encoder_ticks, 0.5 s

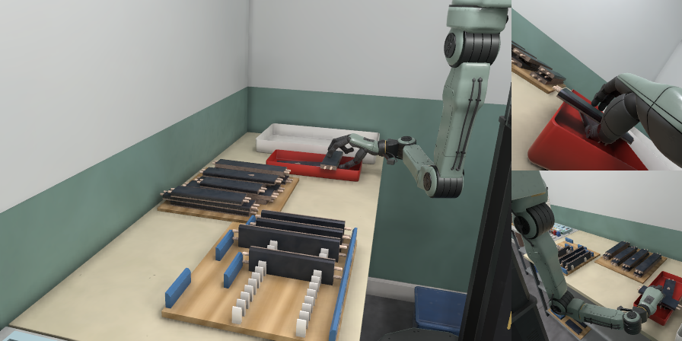R joints 78 0 98 80 -72 -80, 414 -381 876, 72 -8 -69, 69 -8 72, 45, tips 19 23 149, 31 87 150, 8 88 150, -13 49 80. Torso joints 631. Base. Camera 416 1432 1443, 16 -93 -33, -98 -18 2
2930,2048,3159,2962,1225,1140,45,19,23,149,31,87,150,8,88,150,-13,49,80,631,0,0,2048

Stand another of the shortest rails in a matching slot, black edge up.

2918,2054,3145,3011,1243,1118,41,19,26,148,31,87,150,8,87,151,-13,49,80,631,0,0,2048
